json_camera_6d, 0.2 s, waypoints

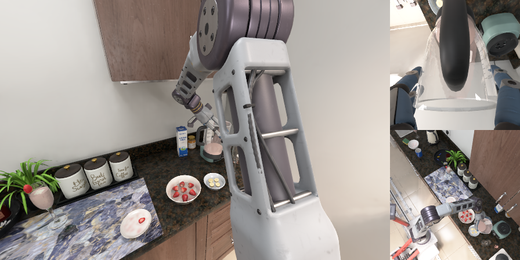R 106 -8 704, 61 58 54, -41 -35 84, 114, tips 19 -63 149, 18 67 148, -18 72 144, -18 -68 146. Base. Camera 611, 0 -92 -40
{"arm": {"position": [0.106, -0.008, 0.704], "rotation": [-0.680, 0.733, -0.022, -0.409, -0.354, 0.841], "gripper": 0.114, "thumb": [0.019, -0.063, 0.149], "index": [0.018, 0.067, 0.148], "middle": [-0.018, 0.072, 0.144], "ring": [-0.018, -0.068, 0.146]}, "base": [0.000, 0.000, 0.000]}

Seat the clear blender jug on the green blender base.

{"arm": {"position": [0.106, -0.009, 0.703], "rotation": [-0.681, 0.732, -0.023, -0.409, -0.355, 0.841], "gripper": 0.100, "thumb": [0.019, -0.018, 0.147], "index": [0.017, -0.008, 0.138], "middle": [-0.019, 0.033, 0.149], "ring": [-0.019, -0.024, 0.149]}, "base": [0.000, -0.005, -0.001]}
